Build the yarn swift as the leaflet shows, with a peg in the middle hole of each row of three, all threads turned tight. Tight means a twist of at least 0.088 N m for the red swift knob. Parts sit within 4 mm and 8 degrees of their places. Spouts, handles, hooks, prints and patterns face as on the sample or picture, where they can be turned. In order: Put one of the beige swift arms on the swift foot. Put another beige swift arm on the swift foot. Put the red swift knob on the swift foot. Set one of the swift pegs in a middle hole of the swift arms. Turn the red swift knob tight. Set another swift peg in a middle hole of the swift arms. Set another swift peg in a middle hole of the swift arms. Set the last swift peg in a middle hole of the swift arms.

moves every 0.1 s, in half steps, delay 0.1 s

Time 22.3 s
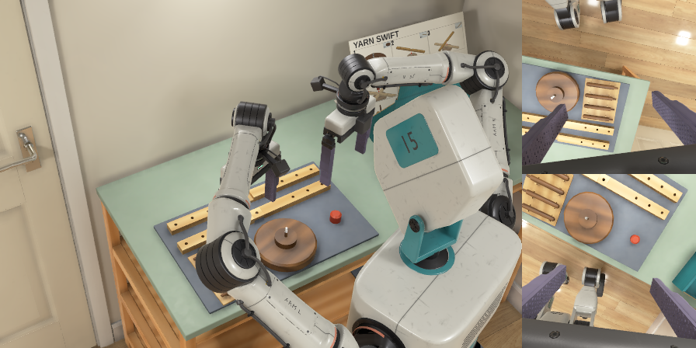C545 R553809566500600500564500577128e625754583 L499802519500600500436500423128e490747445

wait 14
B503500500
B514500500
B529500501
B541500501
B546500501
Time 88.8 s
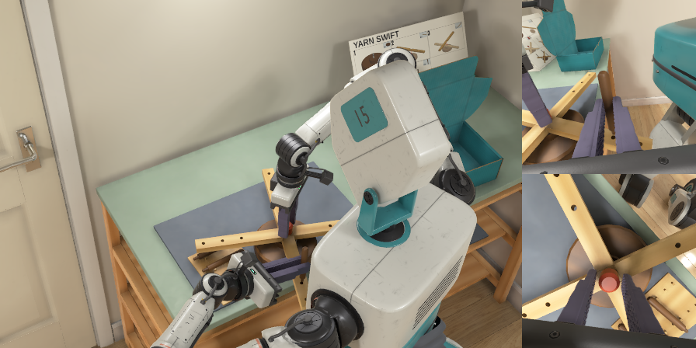C545 R523863565500600500471500404039e582768602 L532847525577533555558500419013e455810419

R500500500500392498500
R500500500498392498500e500512504
R500500500498392500500
R500500500500392500500
R500500498500390500500e502510504
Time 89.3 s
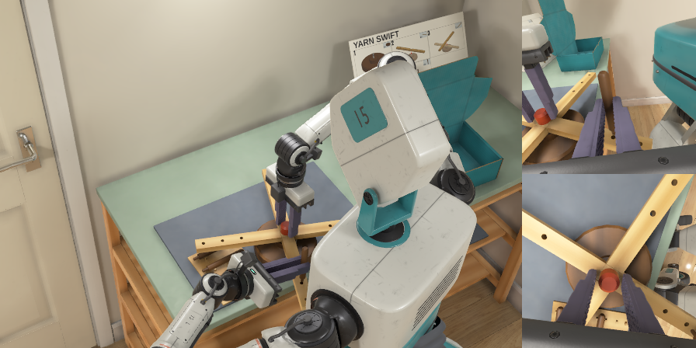C545 R523863565500600500567500426039e583772604 L532847525577533555558500419013e455810419

R500500500500390500500
R500500500500392500500
R500502500500392500500e502510504
R500500500500392500500
R500500500500392498500
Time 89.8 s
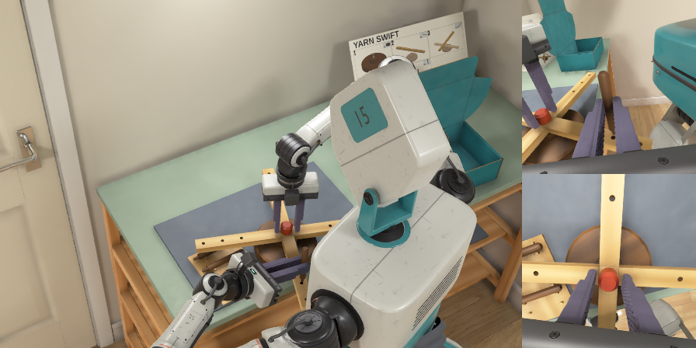C545 R523863565500600500598500520039e583775605 L532847525577533555558500419013e455810419

R500500500500392498500e498510502
R498500500500392500500
R500500500500392500500
R502500500500390500500e502506502
R500500500500390500500
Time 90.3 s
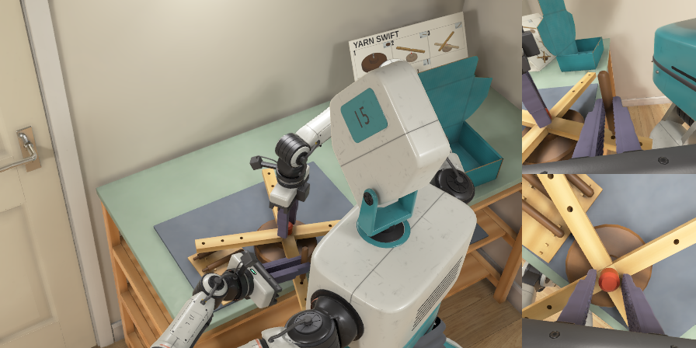C545 R523863565500600500534500594039e583779606 L532847525577533555558500419013e455810419

R500500500500400500500
R500500502500438498500
R500500500500478500500
hold
R500500500
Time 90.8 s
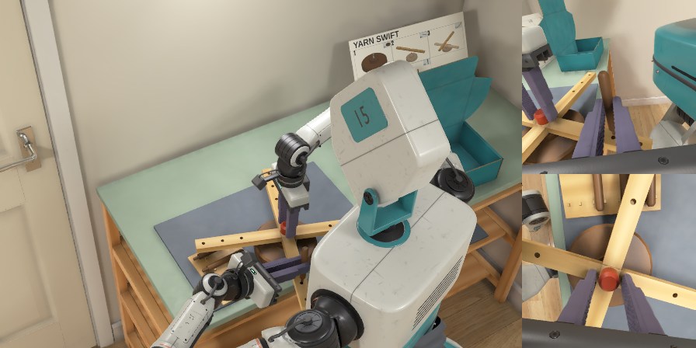C545 R523863565500600500465500594039e583780606 L532847525577533555558500419013e455810419

R500500502500500500461
hold
R500500500
hold
hold
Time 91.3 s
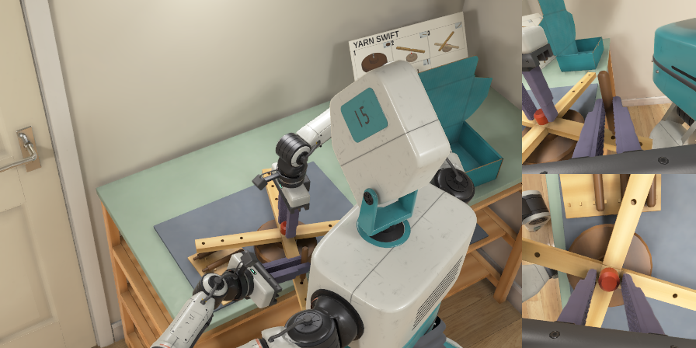C545 R523863565500600500465500594035e584780606 L532847525577533555558500419013e455810419

hold
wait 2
R500500500500508500500
R500500500500546500500e496490496
R500500500500588500500
R500500500500606500500
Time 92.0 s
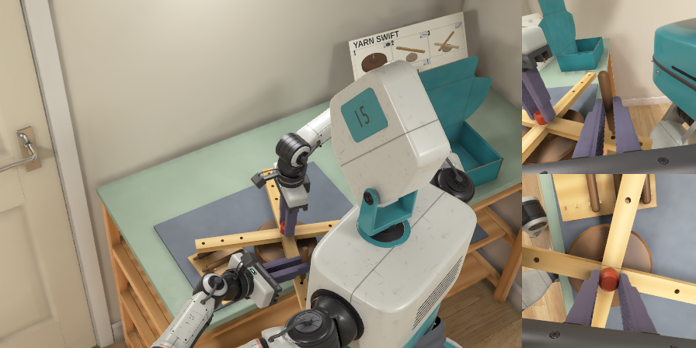C545 R523863565500600500479500598028e583780606 L532847525577533555558500419013e455810419

R500500500500608500500e496490496
R500500500500608500500
R500500500500608500500
R500500500500608500500e498488496
R500500500500608500500
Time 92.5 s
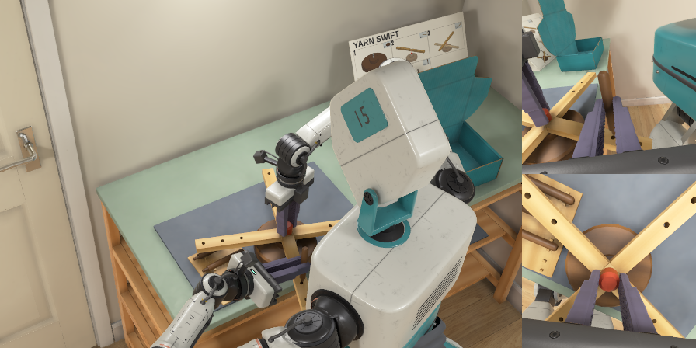C545 R523863564500600500572500569028e583777606 L532847525577533555558500419013e455810419

R500500500500608500500
R500500500500608500500e496484494
R500500500500608500500
R500500500500608500500
R502500500500608500500
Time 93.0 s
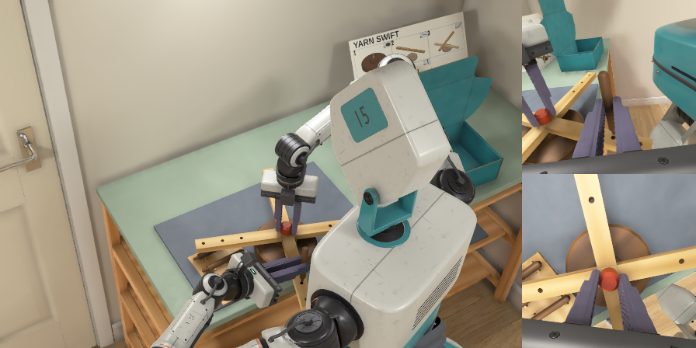C545 R523863564500600500596500474028e583774604 L532847525577533555558500419013e455810419

R502500500500610500500e496486494
R502500500500610500500
R502500500500608500500
R502500500500608498500e495484492
R502500500500608498500
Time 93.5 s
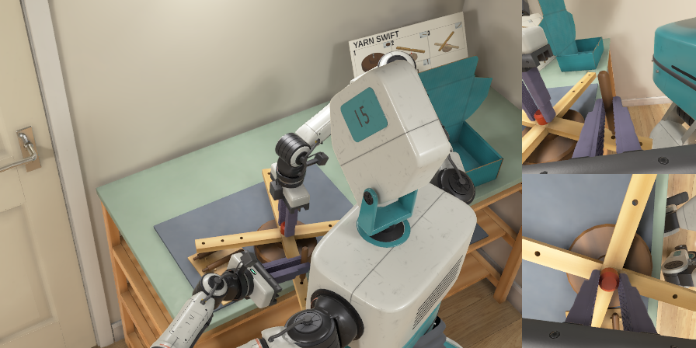C545 R523863565500600500527500404028e582771603 L532847525577533555558500419013e455810419

R502500500502608500500
R502500500500608500500
R502500500500608498500e495480490
R502500498500608498500
R502500498500608500500
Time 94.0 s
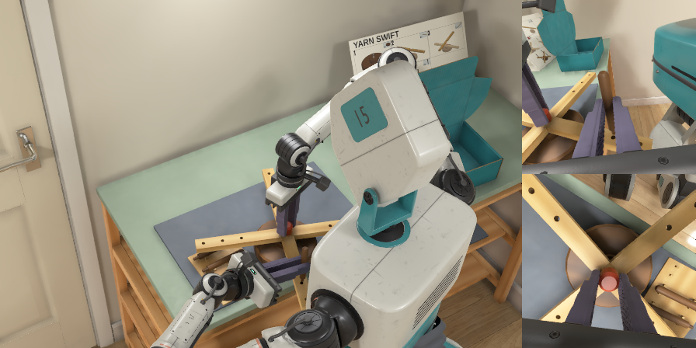C545 R523863565500600500431500427028e581766601 L532847525577533555558500419013e455810419

R502500498500608500500
R502500498500608498500e491476485
R500500498500608498500
R500502498500610500500 L500500500
R500502498500602500500
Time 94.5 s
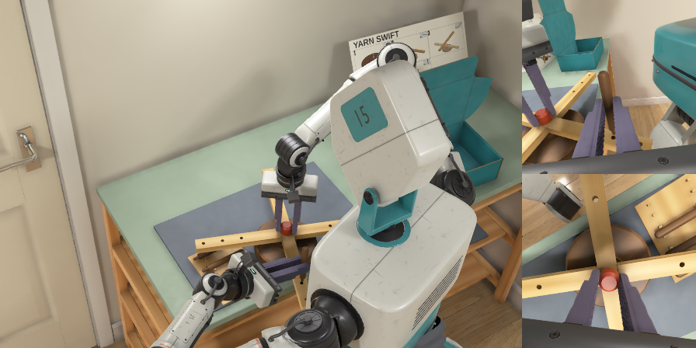C545 R523864565500600500402500521028e580761598 L532847525577533555558500419013e455810419

R500500498500562498500
R500500498500522500500
hold
hold
R500500500500498500510
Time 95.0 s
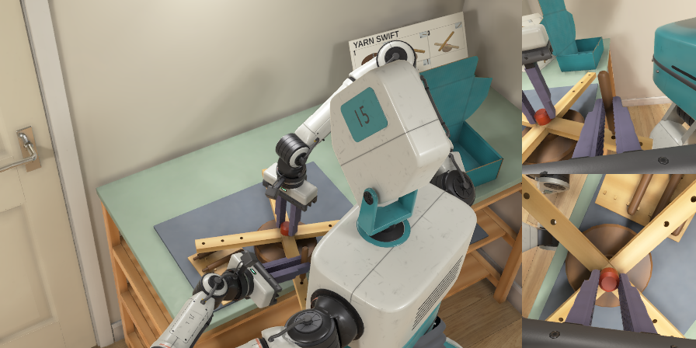C545 R523864565500600500424500565028e579758596 L532847525577533555558500419013e455810419

hold
hold
hold
hold
hold
R498500500500492500500
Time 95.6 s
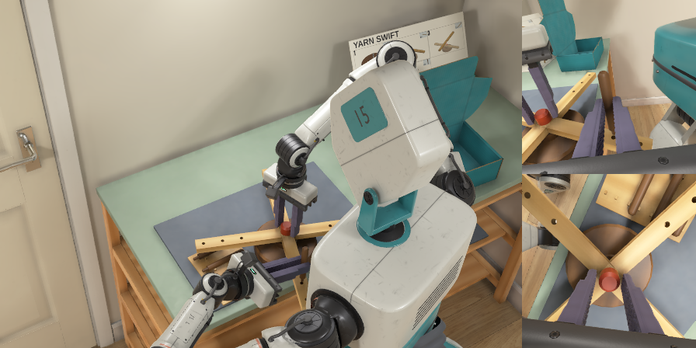C545 R523864565500600500424500565038e579758596 L532847525577533555558500419013e455810419

R500500500500454500500
R500500500500414500500e505516510
R500502500500396500500
R500500500500392500500
R500500500500390498500
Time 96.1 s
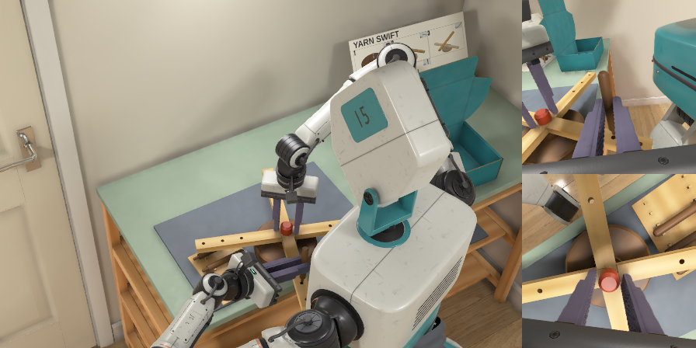C545 R523864565500600500400500506038e580761598 L532847525577533555558500419013e455810419

R500500500500390498500e501516508
R500500500498392500500
R500500500498392500500
R500500500500392500500e503514508
R500500500500392500500
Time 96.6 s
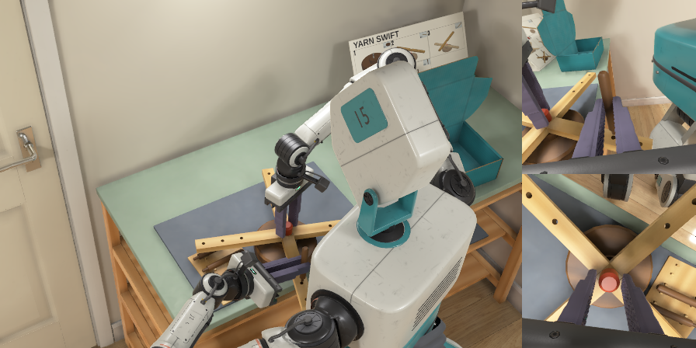C545 R523864565501600500444500417038e581767601 L532847525577533555558500419013e455810419

R500500498500392500500
R500502500500392500500e502514506
R500500500500390500500
R500500500498390500500
R500500500498392500500e506512506
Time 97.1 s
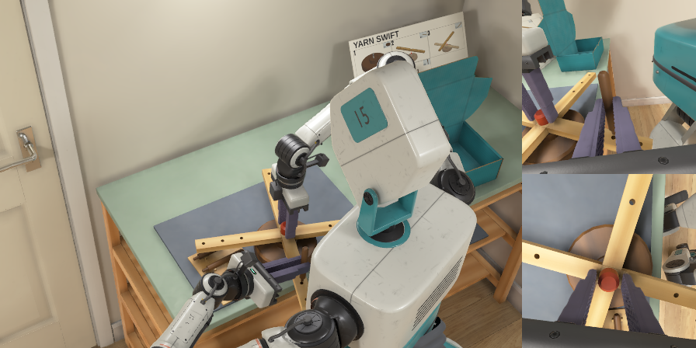C545 R523864564500600501543500410038e582771603 L532847525577533555558500419013e455810419

R500500500500392500500
R500500500500392500500
R500500500500392500500e500508502
R500500500500392500500
R500500500500390500500
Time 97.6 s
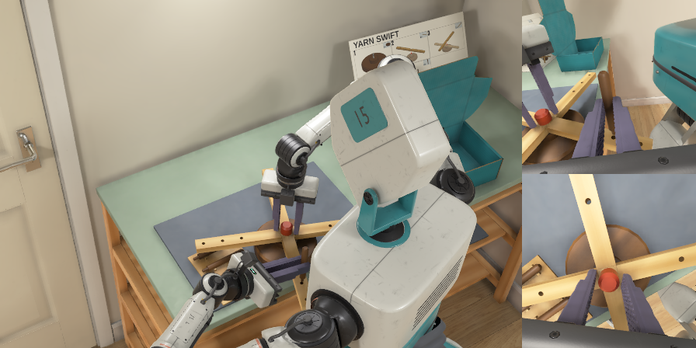C545 R523864565500600500600500490038e583774605 L532847525577533555558500419013e455810419

R500500500500390498500
R500500500500392498500e498508502
R500500500500392500500
R500500500500392500500
R500500500500392500500e500508502
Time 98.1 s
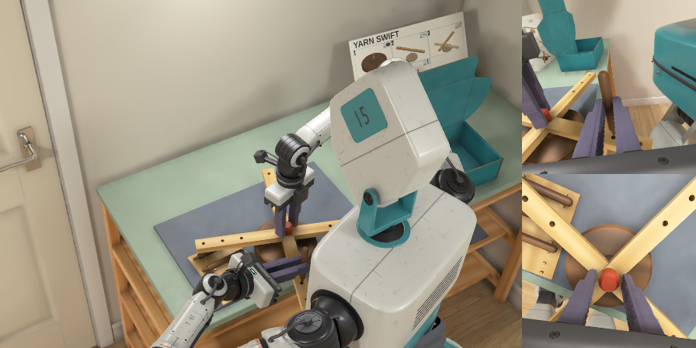C545 R523863565500600500559500581038e583778606 L532847525577533555558500419013e455810419

R500500500500392500500
R500500500500390500500
R500502500500398500500e502506502
R500500502500438500500
R500498500500478500500
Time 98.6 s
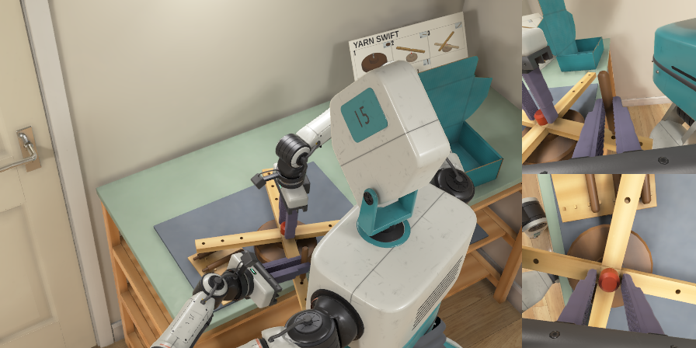C545 R523864565500600500467500594038e583780606 L532847525577533555558500419013e455810419

R500500500
hold
R500500500500502498461
R500500500
R500500500500500500500
hold
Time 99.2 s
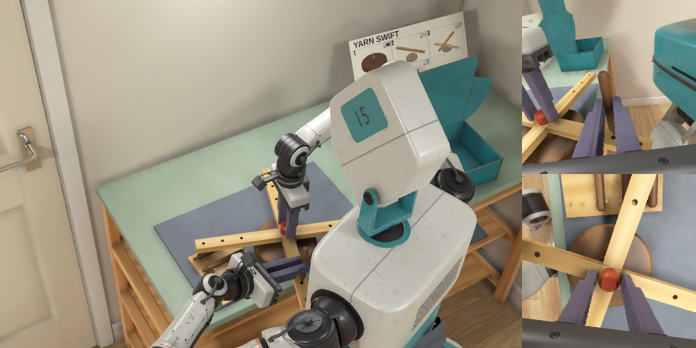C545 R523864565501600500464500593038e583780606 L532847525577533555558500419013e455810419

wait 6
R500502500
R500506500
R500510500500508500500
R500512500500546500500
R500512500500586500500
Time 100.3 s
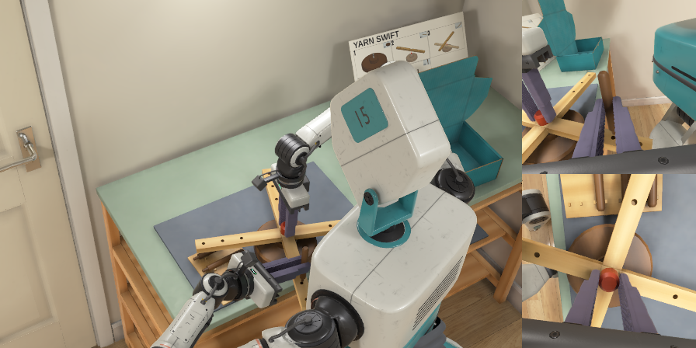C545 R523864565501600500466500594029e583780606 L532847525577533555558500419013e455810419

R500512500500606500500e498494498
R500512500500610500500e500488498
R500512500502610500500
R500512500502610500500
R500512500500610500500
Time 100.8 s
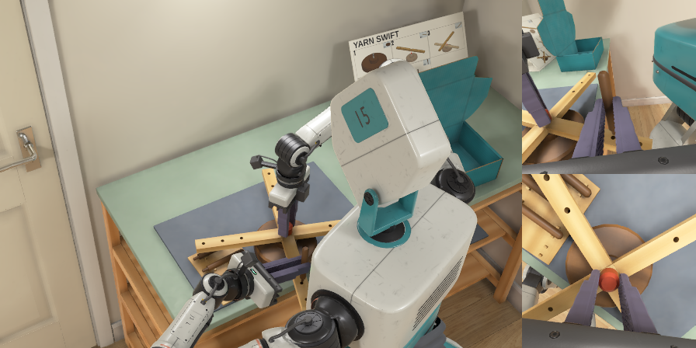C545 R523864565500600500555500583029e583778606 L532847525577533555558500419013e455810419

R500512500500604500500e498492498
R500512500500580500500
R500512500500552500500
R500512500500540500500
R500512500500538500500
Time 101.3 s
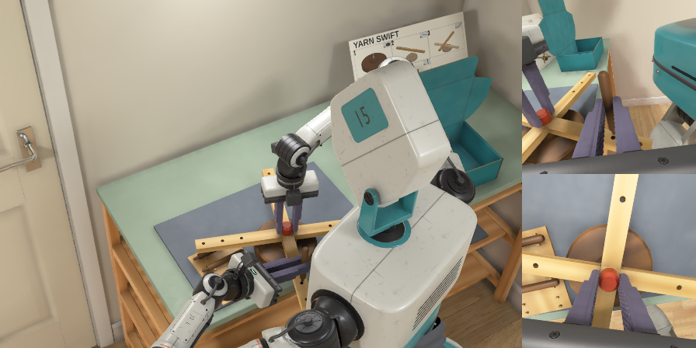C545 R523864564500600500598500518029e583776605 L532847525577533555558500419013e455810419

R500512500500536500500
R500512500500542500500
R500512500500568500500
R500512500500594500500e494492496
R500512500500606500500e494488494
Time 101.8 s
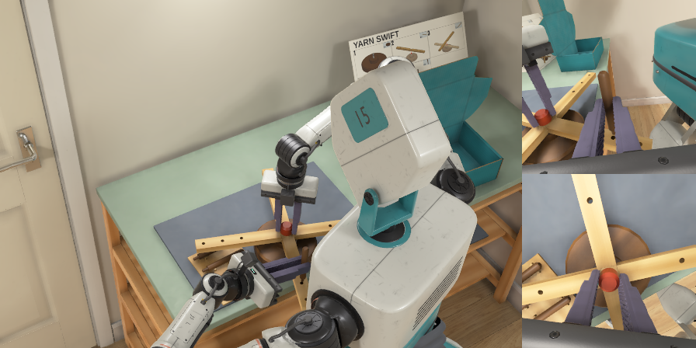C545 R523864564500600500596500473029e583776605 L532847525577533555558500419013e455810419

R500512500500610500500e496490496
R502512500500610500500e494494496
R502512500500610500500e494492496
R502512500500610500500e492490493
R502512500500610498500
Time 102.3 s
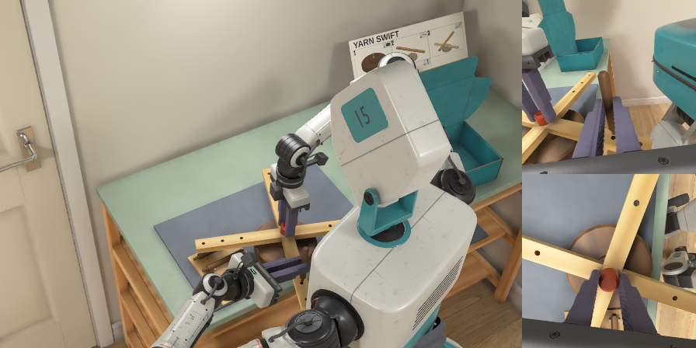C545 R523864565500600500528500404029e582772604 L532847525577533555558500419013e455810419

R502512500500610498500
R502512500500610500500
R502512500500610500500e495486492
R502512500500606498500
R502512500500582498500
